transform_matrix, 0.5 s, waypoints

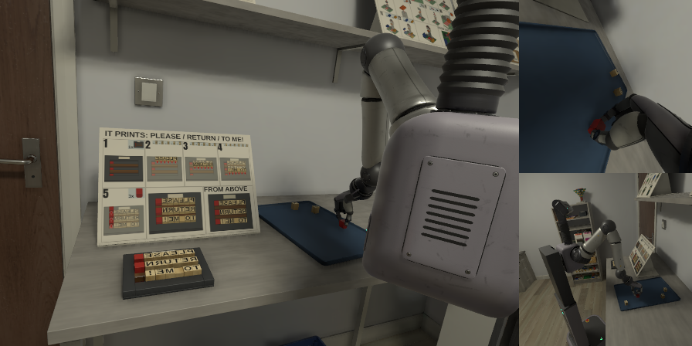R 264 -480 44, -9 -15 -98, 84 -55 0, 7, tips 13 26 105, 13 54 105, 6 37 57, -8 34 52. Base. Camera 74 439 379, 46 -86 -23, -86 -49 10
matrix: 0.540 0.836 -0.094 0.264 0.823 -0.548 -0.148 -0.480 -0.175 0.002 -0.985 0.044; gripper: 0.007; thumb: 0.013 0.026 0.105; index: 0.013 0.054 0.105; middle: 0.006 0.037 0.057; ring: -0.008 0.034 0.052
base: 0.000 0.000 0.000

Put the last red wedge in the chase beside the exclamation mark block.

matrix: 0.094 0.990 -0.103 0.338 0.973 -0.114 -0.202 -0.404 -0.211 -0.081 -0.974 0.084; gripper: 0.000; thumb: 0.014 0.037 0.101; index: 0.015 0.043 0.102; middle: 0.006 0.037 0.054; ring: -0.008 0.034 0.049
